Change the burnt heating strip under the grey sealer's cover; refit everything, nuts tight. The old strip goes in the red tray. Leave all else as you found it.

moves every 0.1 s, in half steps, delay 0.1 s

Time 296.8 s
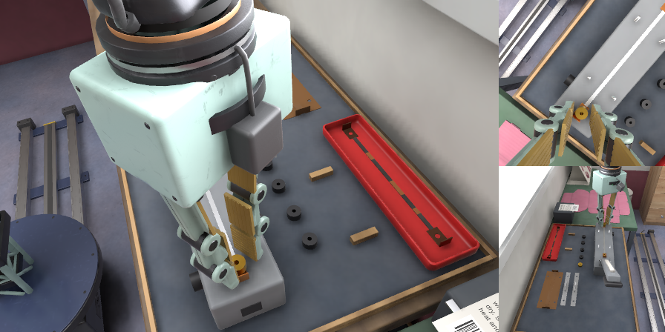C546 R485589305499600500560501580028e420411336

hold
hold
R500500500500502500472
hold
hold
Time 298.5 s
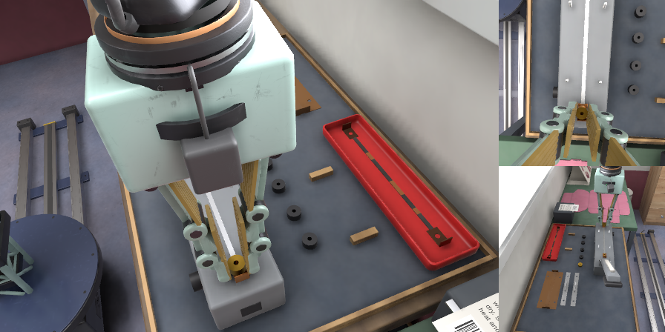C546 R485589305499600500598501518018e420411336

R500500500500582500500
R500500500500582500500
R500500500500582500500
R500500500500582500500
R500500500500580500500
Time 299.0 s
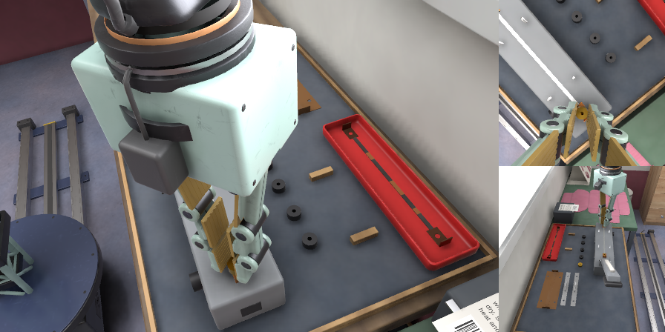C546 R485589305499600500584500445018e420411336

R500500500500580500500
R500500500500582500500
R500500500500582500500
R500500500500582500500
R500500500498582501500
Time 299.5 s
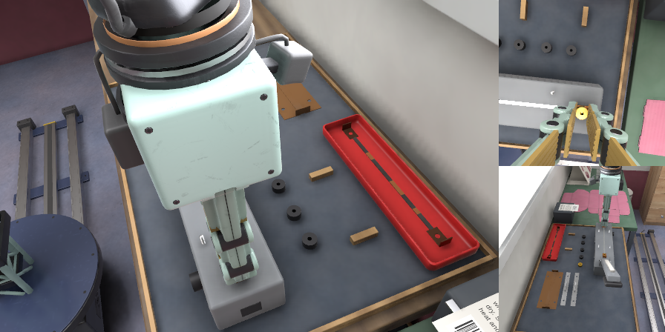C546 R485589305500600500524500403018e420412336

R500500500498582501500
R500500500500582500500
R500502500500582500500
R500502500500580500500
R500502500500580500500
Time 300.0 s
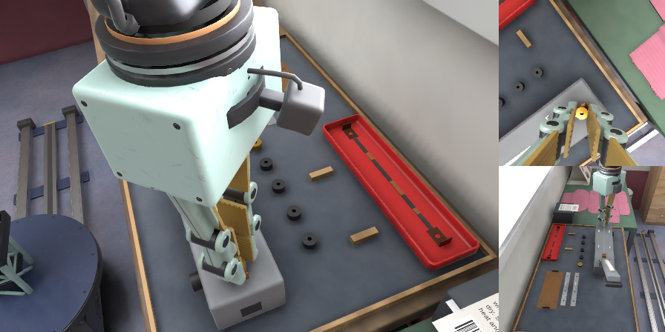C546 R485589305499600500451499413018e420412336

R500502500499582498500
R500502500500582500500
R500502500502582499500
R500502500502582499500
R500502500499582498500
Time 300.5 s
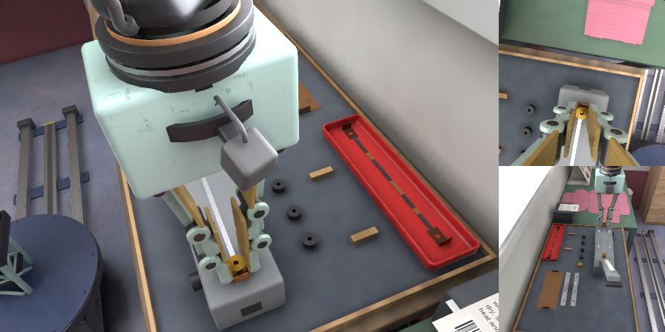C546 R485589305500600500405500470018e420412336

R500500500498582501500
R500502500500582500500
R500502500503582501500
R500502500502582499500
R500502500500580500500
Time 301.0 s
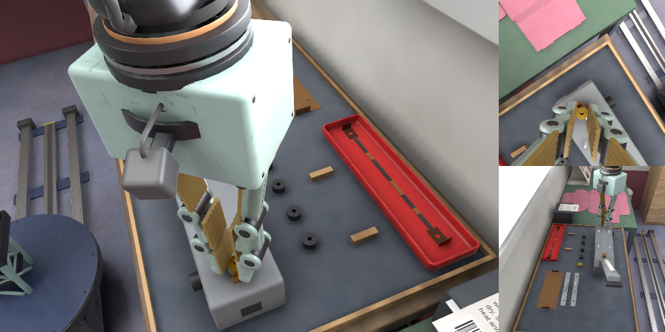C546 R485589305500600500410500544018e420411336

R500502500500580500500
R500502500500582500500
R500502500500582500500
R500502500500582500510
R500502500500560500500
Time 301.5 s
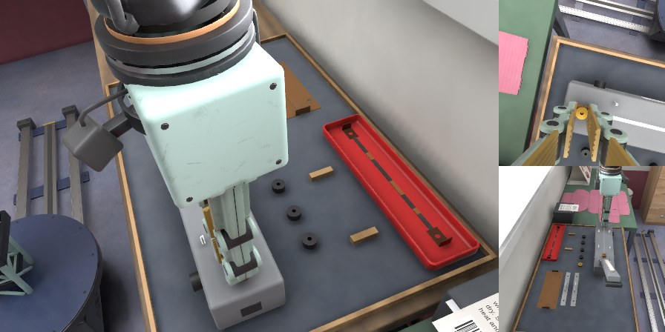C546 R485589305499600499464500593018e420411336

R500502500500528500500
R500502500
hold
R500502500500478500500
R500500500500446500500
